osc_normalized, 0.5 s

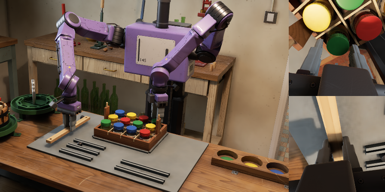R 549 -225 45, 0 0 -100, 8 100 0, 23. L 377 119 100, 0 0 -100, -74 -68 0, 51. Base. Camera 1813 606 789, -87 -34 -36, -38 92 6

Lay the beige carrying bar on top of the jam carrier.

[-0.358, 0.259, 0.522, 0.003, -0.002, -0.555, 1.00, 0.191, 0.481, 0.374, 0.005, -0.003, 0.000, -0.08, 0.000, 0.000, 0.000]
